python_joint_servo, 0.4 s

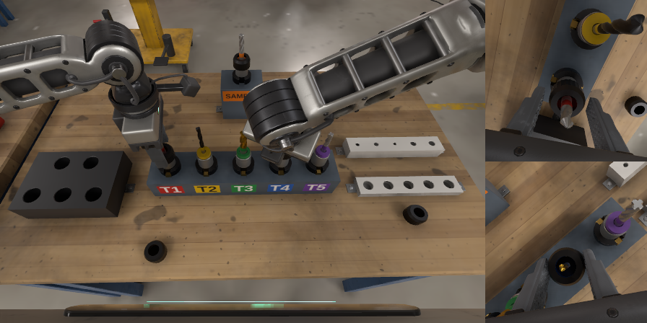R joints 94 19 -114 120 -120 88 -47, 393 -84 135, 42 -23 -88, -46 -89 0, 41. L joints 70 46 -81 114 -105 90 166, 389 163 129, 0 0 -100, -99 -15 0, 52. Torso joints 479. Base. Head 0 57. Camera 110 0 518, 54 0 -84, 0 -100 0
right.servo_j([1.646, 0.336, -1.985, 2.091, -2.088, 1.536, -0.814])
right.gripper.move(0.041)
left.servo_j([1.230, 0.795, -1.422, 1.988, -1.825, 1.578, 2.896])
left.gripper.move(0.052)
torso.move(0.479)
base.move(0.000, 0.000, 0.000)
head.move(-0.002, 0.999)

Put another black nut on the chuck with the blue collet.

right.servo_j([1.619, 0.328, -2.007, 2.071, -2.121, 1.520, -0.807])
right.gripper.move(0.031)
left.servo_j([1.229, 0.794, -1.422, 1.984, -1.825, 1.578, 2.894])
head.move(-0.001, 0.997)
